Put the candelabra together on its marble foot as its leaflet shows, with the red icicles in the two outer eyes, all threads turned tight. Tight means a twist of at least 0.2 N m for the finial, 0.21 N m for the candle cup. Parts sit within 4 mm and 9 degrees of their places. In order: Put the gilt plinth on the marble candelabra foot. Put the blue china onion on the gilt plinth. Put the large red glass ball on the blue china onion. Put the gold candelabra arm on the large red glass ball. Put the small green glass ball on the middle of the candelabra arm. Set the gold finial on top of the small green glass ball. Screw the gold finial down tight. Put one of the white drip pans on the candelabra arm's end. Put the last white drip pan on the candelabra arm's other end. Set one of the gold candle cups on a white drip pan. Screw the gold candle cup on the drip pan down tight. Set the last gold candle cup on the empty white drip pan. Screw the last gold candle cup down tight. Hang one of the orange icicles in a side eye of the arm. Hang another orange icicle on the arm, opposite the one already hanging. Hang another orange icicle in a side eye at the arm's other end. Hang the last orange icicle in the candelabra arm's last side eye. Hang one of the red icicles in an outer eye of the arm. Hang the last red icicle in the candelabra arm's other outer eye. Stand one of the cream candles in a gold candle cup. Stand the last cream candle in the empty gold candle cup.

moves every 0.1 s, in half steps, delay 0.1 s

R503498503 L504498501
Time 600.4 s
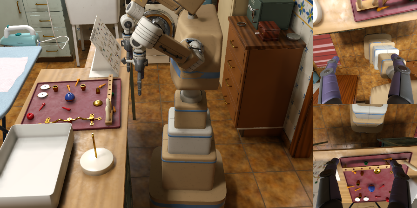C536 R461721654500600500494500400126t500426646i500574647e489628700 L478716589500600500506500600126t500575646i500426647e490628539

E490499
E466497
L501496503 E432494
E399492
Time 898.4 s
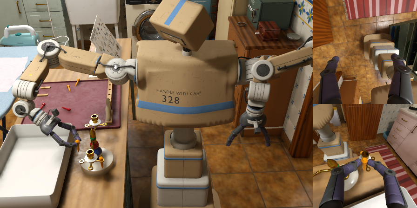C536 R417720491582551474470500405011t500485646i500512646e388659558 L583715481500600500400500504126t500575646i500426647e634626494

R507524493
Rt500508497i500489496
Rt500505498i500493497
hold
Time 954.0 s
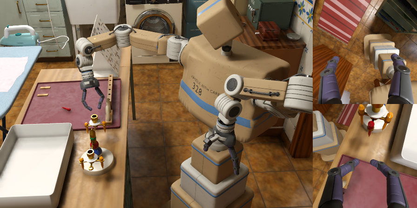C536 R420743581517587454406500465026t500478646i500521646e458669631 L554715460500600500439500579126t500575646i500426647e596626430

R448518520560478527500e469462407
R442518519556478530500e475480408
R438520520556476531500
R438520524555474536500
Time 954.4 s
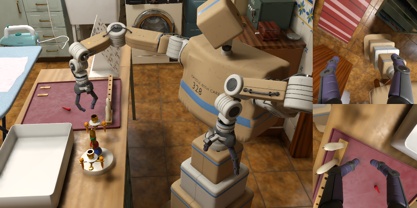C536 R409748586504600493412500452026t500478646i500521646e452662614 L554715460500600500439500579126t500575646i500426647e596626430

R439518528551474536500
R440518537547474539500
R443518547547472541500e496530480
R445516559543470543500e497540512
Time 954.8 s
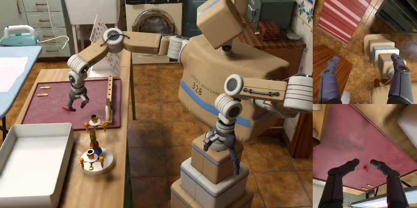C536 R393753595474592530424500435026t500478646i500521646e450666602 L554715460500600500439500579126t500575646i500426647e596626430

R444516571541470543500e500548534
R449516575535470542500e506550550
R458518568529474539500e510548549
R472520550522482530500e508542535
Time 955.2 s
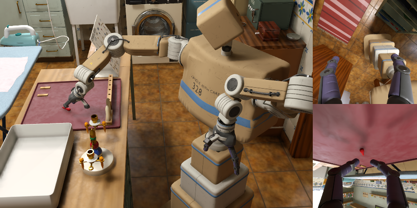C536 R382755608447573544437500422026t500478646i500521646e451673609 L554715460500600500439500579126t500575646i500426647e596626430

R484518532513488521500e509536523
R493512513
hold
R502498500500498502500
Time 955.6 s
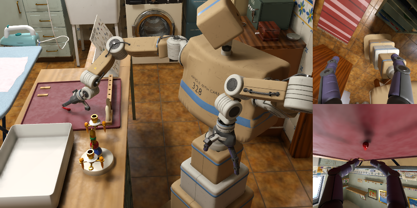C536 R377759616433559545444500417026t500478646i500521646e452679615 L554715460500600500439500579126t500575646i500426647e596626430

R504496500
hold
R502498500
R502514500
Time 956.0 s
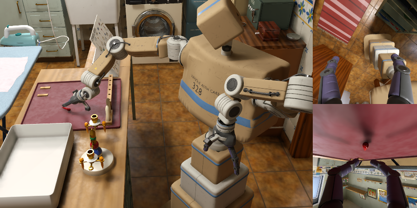C536 R377760616433559545445500417026t500478646i500521646e452679615 L554715460500600500439500579126t500575646i500426647e596626430

R502532500
R502540500
R504538500
R504530500500500500500
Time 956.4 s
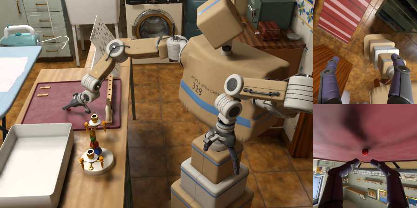C536 R377766616433559545445500417026t500478646i500521646e452683612 L554715460500600500439500579126t500575646i500426647e596626430

R504518500
R504508500
hold
hold
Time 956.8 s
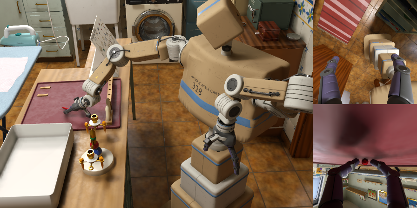C536 R377771616433559545444500417026t500478646i500521646e452687610 L554715460500600500439500579126t500575646i500426647e596626430

Rt500505500i500496501
hold
Rt500506500
Rt500506500i500494500
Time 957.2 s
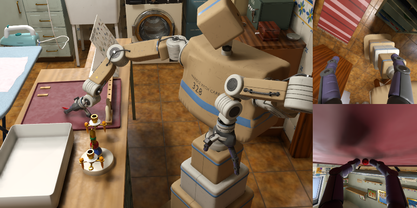C536 R377771616433559545444500417020t500482647i500518647e452687610 L554715460500600500439500579126t500575646i500426647e596626430

Rt500506500i500494500
Rt500507499i500494499
Rt500503499i500497499
Rt500507497i500492496
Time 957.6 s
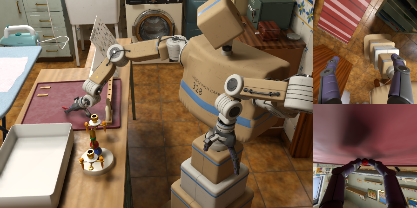C536 R377771616433559545444500417014t500485647i500515647e452687610 L554715460500600500439500579126t500575646i500426647e596626430

Rt500510495i500486493
Rt500513494i500483492
hold
Rt500512495i500485494
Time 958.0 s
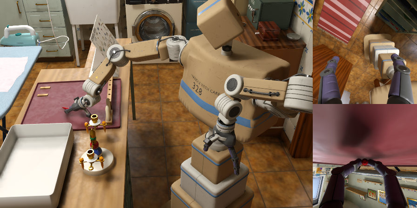C536 R377771616433559545444500417011t500485646i500514646e452687610 L554715460500600500439500579126t500575646i500426647e596626430

hold
hold
R502476498
R502452496500498500500
R502432482500482500500t500510496i500486495
